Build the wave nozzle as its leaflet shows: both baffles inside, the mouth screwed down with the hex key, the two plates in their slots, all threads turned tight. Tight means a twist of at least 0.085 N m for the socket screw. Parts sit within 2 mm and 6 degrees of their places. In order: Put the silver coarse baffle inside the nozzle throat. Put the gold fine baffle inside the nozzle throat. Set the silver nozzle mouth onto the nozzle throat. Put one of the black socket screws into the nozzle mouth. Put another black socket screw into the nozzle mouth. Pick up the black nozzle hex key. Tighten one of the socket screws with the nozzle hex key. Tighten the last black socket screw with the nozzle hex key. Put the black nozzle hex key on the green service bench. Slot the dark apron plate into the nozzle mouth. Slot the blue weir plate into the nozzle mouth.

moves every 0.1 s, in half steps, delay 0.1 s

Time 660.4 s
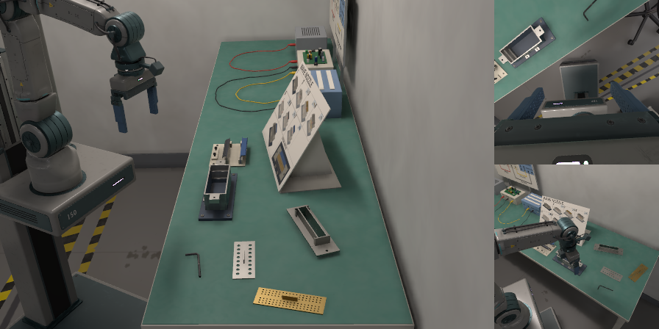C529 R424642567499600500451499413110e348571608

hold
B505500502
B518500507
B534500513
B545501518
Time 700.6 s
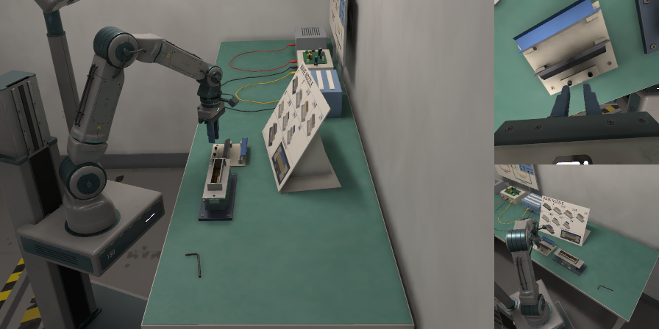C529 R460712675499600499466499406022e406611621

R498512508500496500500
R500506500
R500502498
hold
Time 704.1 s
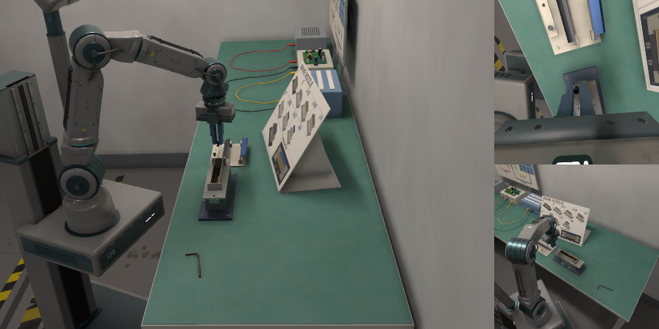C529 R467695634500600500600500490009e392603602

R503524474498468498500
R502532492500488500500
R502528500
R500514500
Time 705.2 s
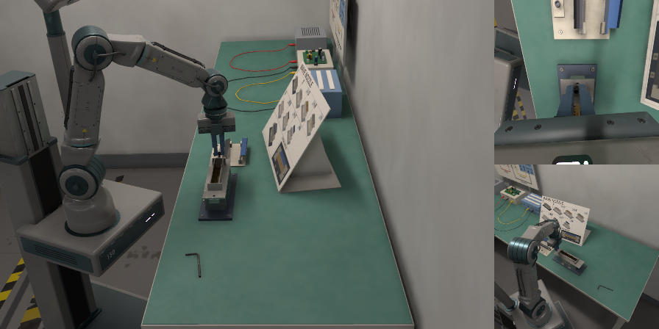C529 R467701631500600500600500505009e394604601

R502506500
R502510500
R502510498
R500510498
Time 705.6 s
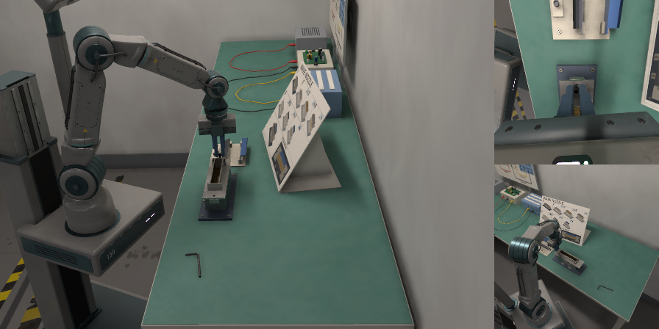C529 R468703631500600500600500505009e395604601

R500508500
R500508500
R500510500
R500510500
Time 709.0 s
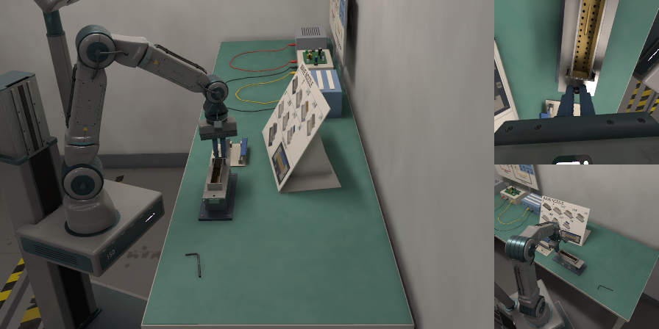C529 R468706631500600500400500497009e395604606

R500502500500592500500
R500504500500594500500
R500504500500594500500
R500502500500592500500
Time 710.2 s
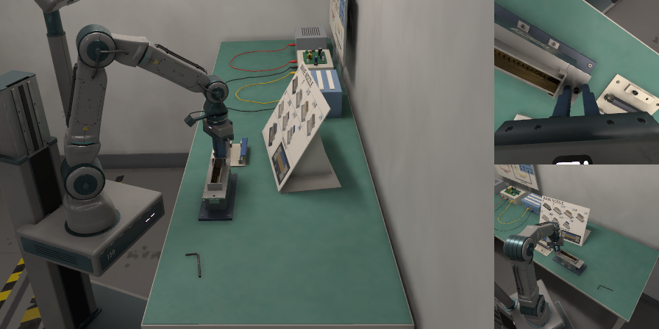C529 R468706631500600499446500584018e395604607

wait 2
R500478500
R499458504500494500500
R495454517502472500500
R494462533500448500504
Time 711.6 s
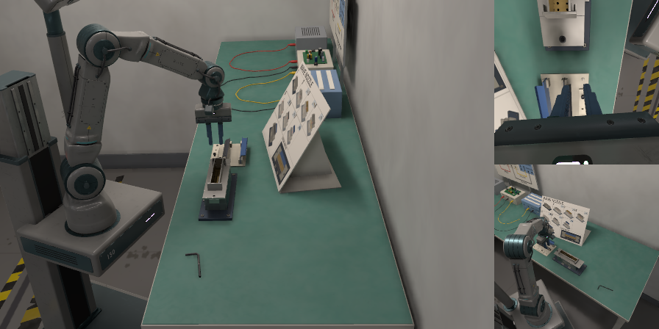C529 R463704653500600500402500481022e398606611

R491530549500426498500
R490528543500432500500
R492524533500448500500
R496520522502468500500
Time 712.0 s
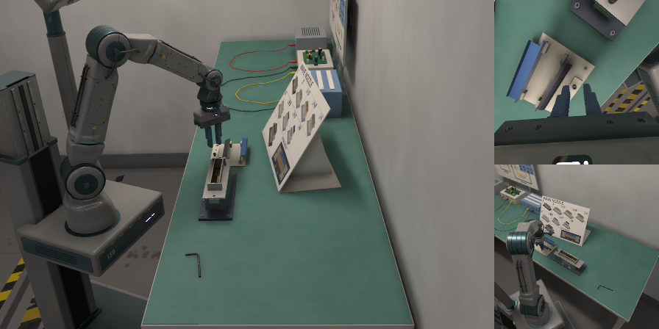C529 R461710663500600500425499433022e403608615

R498512510502484500500
R500508502
R500506500
hold
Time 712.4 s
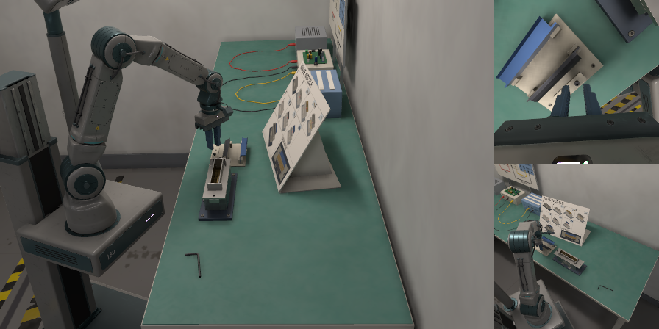C529 R460713665499600500433500426022e404609616

hold
hold
R498514500
R498528500
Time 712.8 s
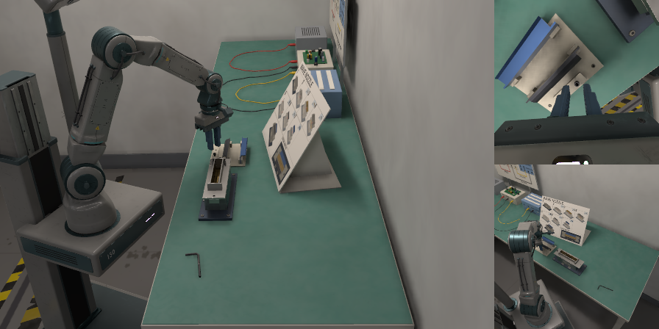C529 R460714665500600501433500426022e404609616

R500532500498500500500
R500528500
R500518500
hold
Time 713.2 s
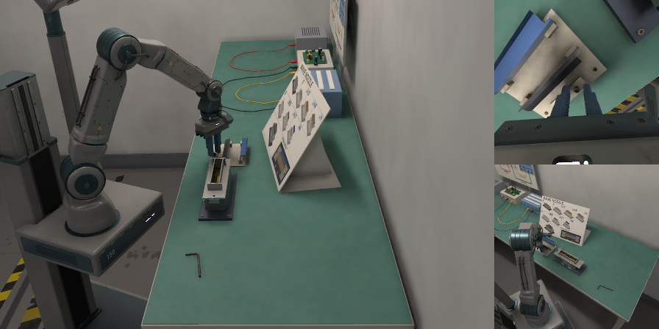C529 R460720665500600500433500426022e407610618

hold
R500498498500500500478
hold
R500500500
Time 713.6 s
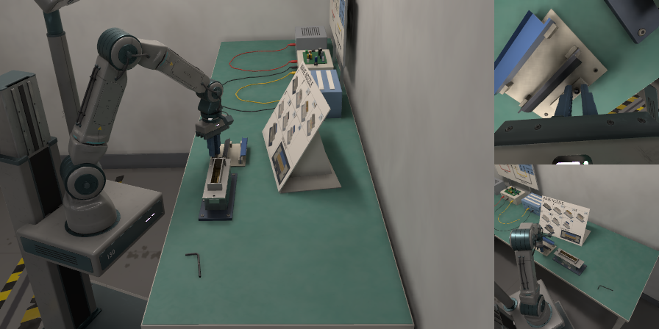C529 R460720665500600500433500426009e407610617

hold
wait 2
R498478498500498500500
R500454492500494500500
R502438468500482498500
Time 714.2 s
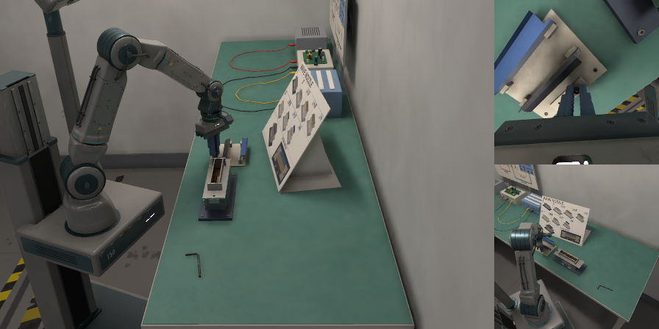C529 R460717665500600500434500425009e405609616

R505438444500466500500
R504440427500456500500
R505446422500450500500
R504450417500448502500
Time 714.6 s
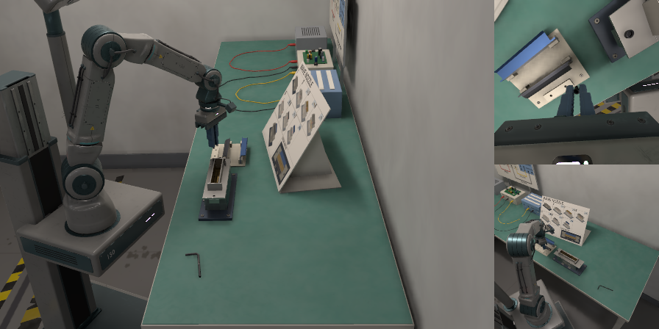C529 R461704652501600500456500410009e395604607

R506454416498448502500
R506466414498448500500
R507478412500446500500
R505490409500444500500
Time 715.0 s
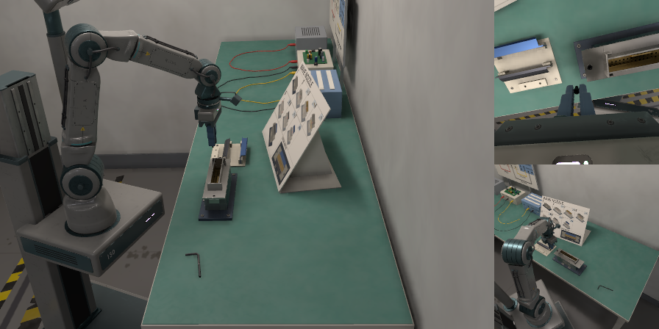C529 R462695634500600500494500400009e387602602

R506496407498442500500
R506498407498442500500
R506500407498442500500
R507500408498442500500
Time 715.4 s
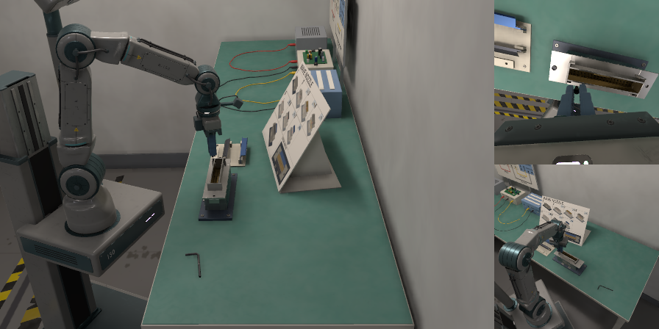C529 R463694614500600500536500407009e384602599

R507500408500442500500
R505500409500442500500
R505502409498444498500
R506504414498446498500
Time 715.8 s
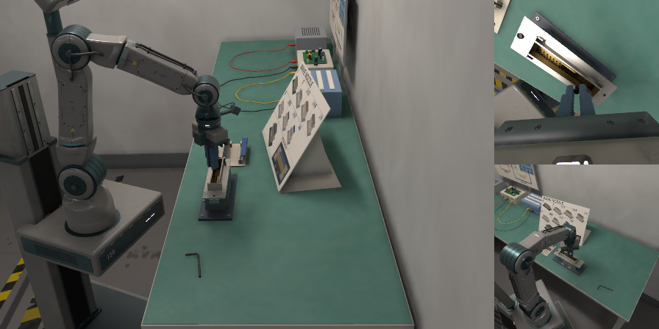C529 R465694594500600500572501431009e384602597

R504510423498452500500
R504522450498468500500
R503532476500486500500
R501526494500496500500
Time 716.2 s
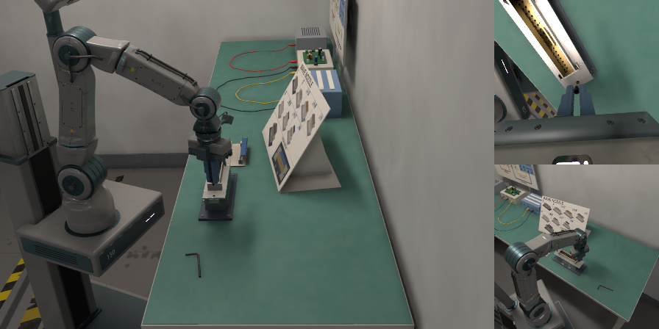C529 R466698580500600500589500454009e388602594

R500514500
R498506502
hold
hold
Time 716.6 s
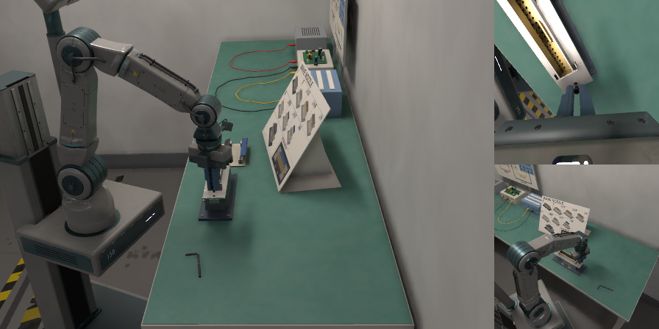C529 R466701580500600500589500455009e388602594

hold
R500502500
R500506500
R500510502
R500510502
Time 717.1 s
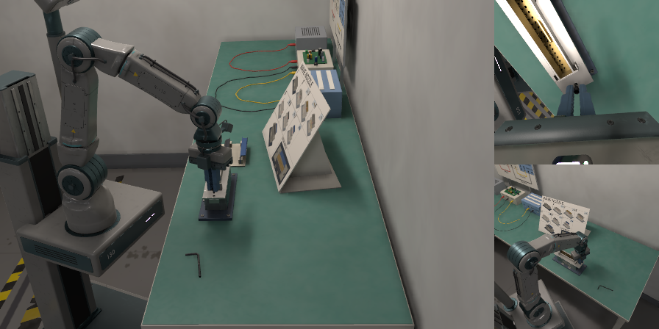C529 R466702580500600500589500455009e389603594

R500510500
R498510500
R498510500
R500508500
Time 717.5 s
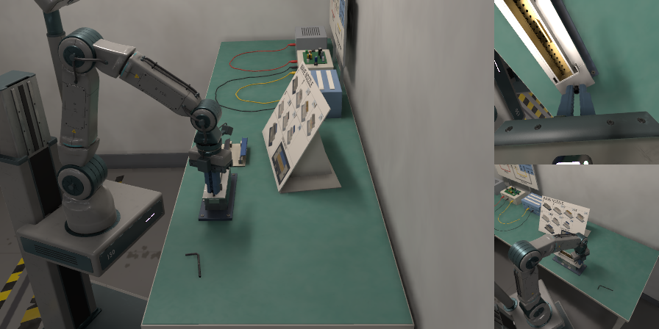C529 R465704580500600500589500455009e390603594

R500508500
R500508500
R500506500
hold
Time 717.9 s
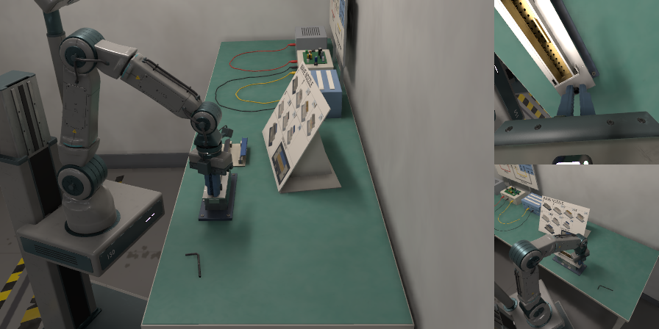C529 R466706580500600500589500455009e391603594

hold
R500502500500516500500
R500504500500554500500
R500502500500582500500
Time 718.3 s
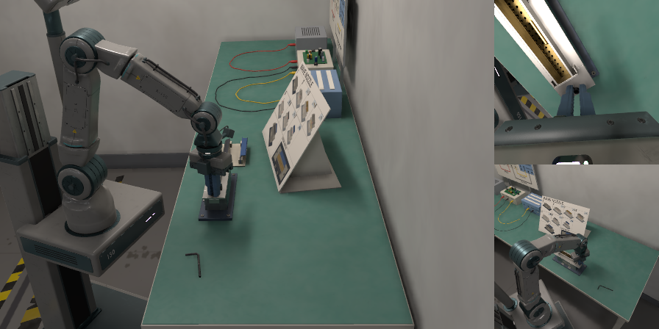C529 R466706580500600500580500440009e391603594

R500502500500592500500
R500504500500594500500
R500504500502594500500
R500502500502594500500
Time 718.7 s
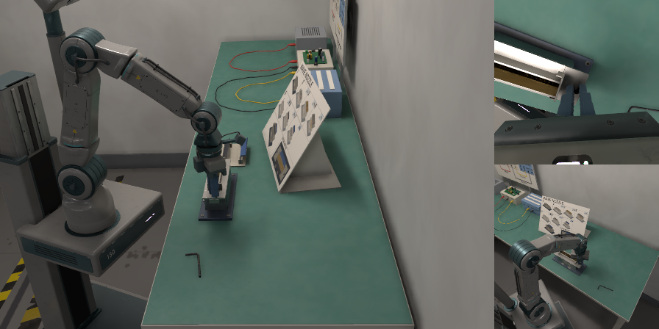C529 R466706580500600500524500403009e391603594

R500502500502594500500
R500502500500594500500
R500502500500594500500
R500504500502594500500
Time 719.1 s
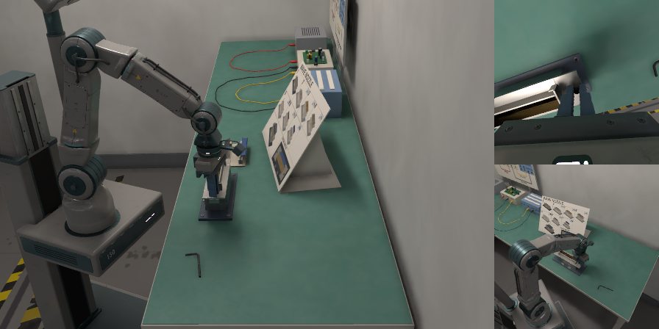C529 R466706580500600499456499410009e391603595

R500502500502594500500
R500502500500594500500
R500502500500594500500
R500502500502594500500
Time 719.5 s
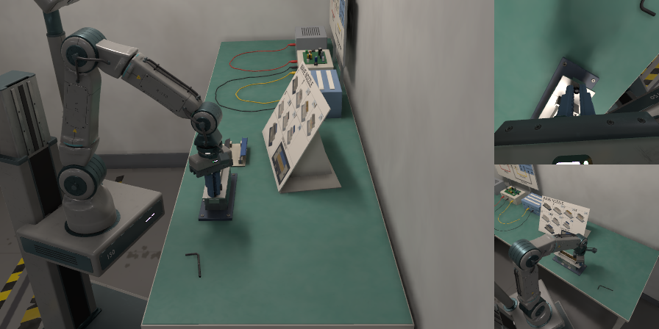C529 R466706580500600499408500460009e391603595

R500502500502594500500
R500502500500594500500
R500502500500594500500
R500504500500594500500
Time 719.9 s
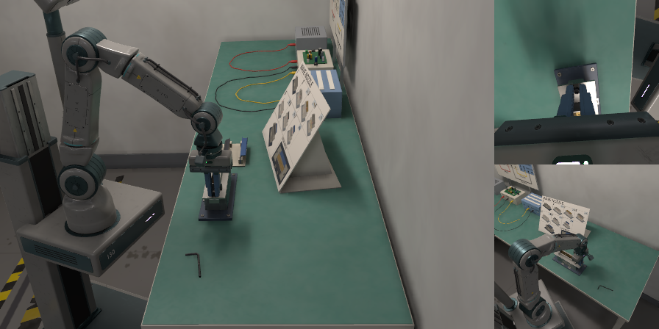C529 R465706580500600500404500528009e391603596

R500502500500594500500
R500502500500594500500
R500504500500594500500
R500502500500594500500
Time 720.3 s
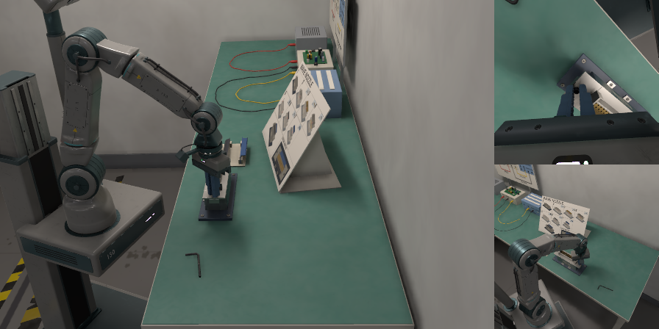C529 R465706580500600500445500583009e391603596

R500502500500594500500
R500502500500576498500
R500502500500540498500
R500502500500512500500
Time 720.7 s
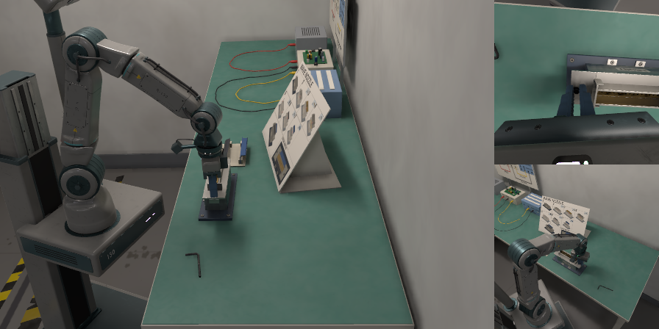C529 R465706580500600500493500600009e391603597

hold
hold
R500502500500500500510
R500502500500500500509
hold
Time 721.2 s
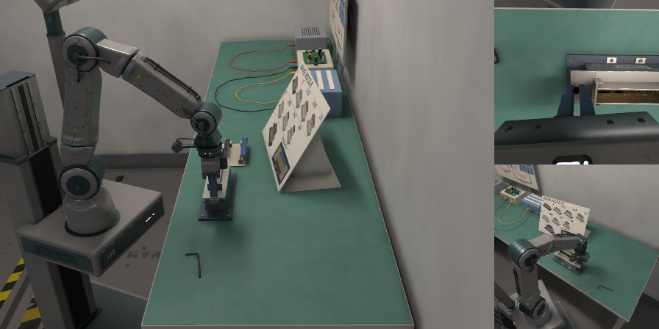C529 R465706580500600500494500600019e391603597

hold
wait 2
R500476500
R500450498500496500500
R498438491500478500500
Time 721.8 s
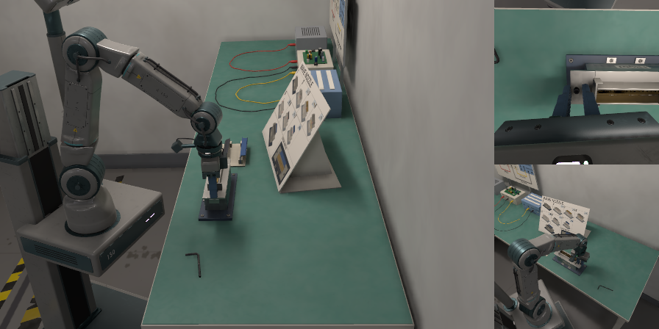C529 R465703580500600500493500600018e389602597

R497444483500456500503
R497472473500430500500
R495502464500412500500
R495518462500404500500
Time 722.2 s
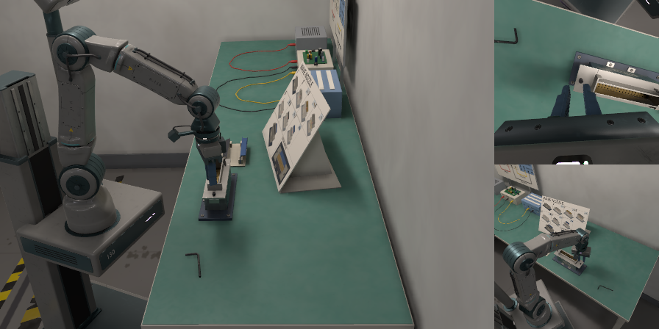C529 R465694576500600500455500589021e386602595

R493518464500402500500
R495518464500402500500
R495518462498402500500
R493518462498402500500
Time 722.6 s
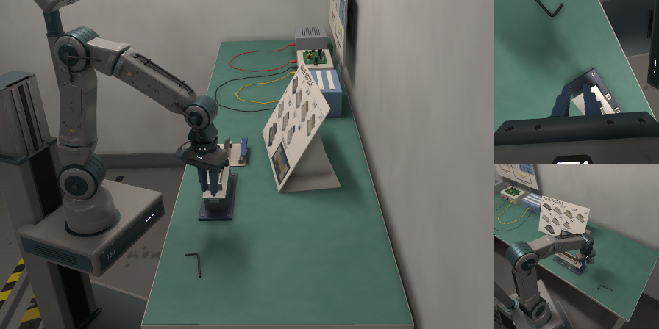C529 R464698568500600500407500536021e389602594

R493516464500402500500
R495518464500402500500
R495518462498402500500
R493518462498402500500
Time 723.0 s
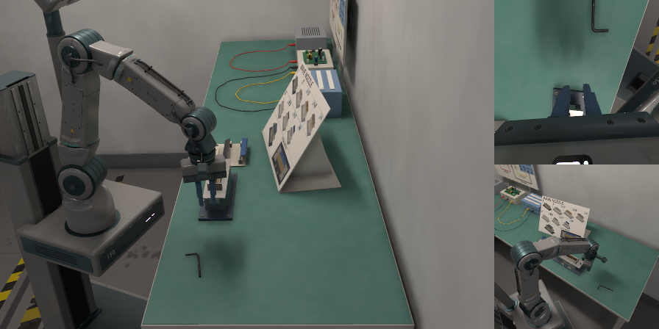C529 R462702560500600501407500464021e391603592

R493516462500402500500
R495516464500402502500
R495518464498404500500
R493518462498404500500
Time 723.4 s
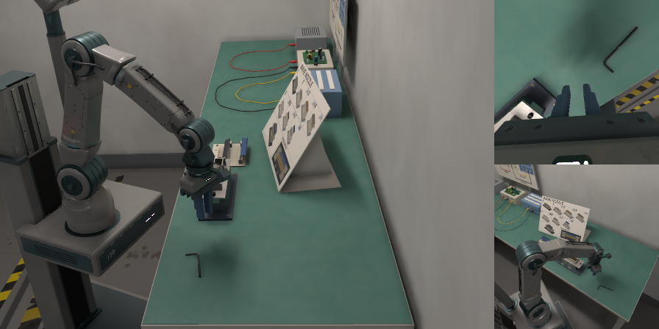C529 R461706552499600500455500411021e394604588

R493518462500402500500
R495516462500402500500
R493516464500402500500
R493518464498402500500
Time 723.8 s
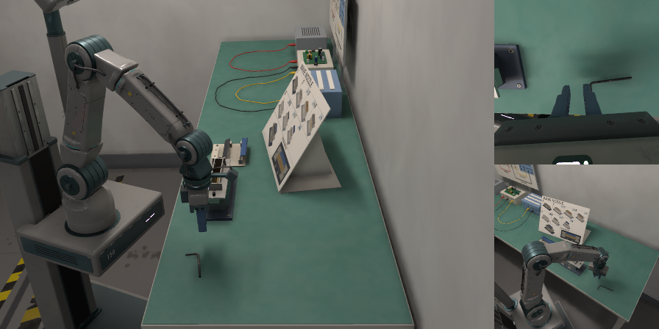C529 R460710544499600500526501403021e397605584

R495518462498402500500
R495516462500402500500
R495516462500404500500
R493516464500404500500
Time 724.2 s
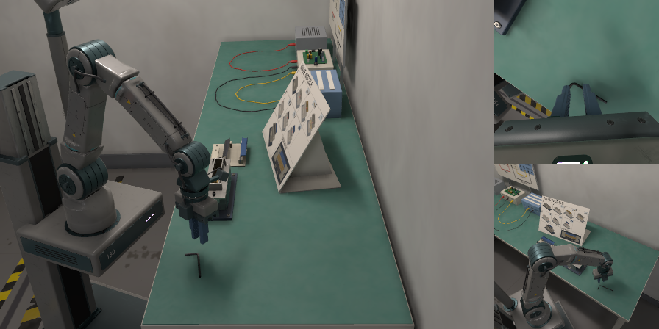C529 R458713536499600500584501446021e399607578

R494516466500410500500
R495512473498430498500
R497510481498450498500
R498504491500470500500
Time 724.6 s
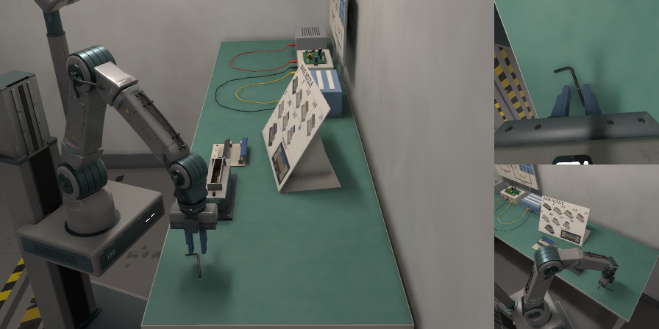C529 R457716529500600500600500502021e399609573

R499502494500486500500
R498500498500494500500
hold
hold
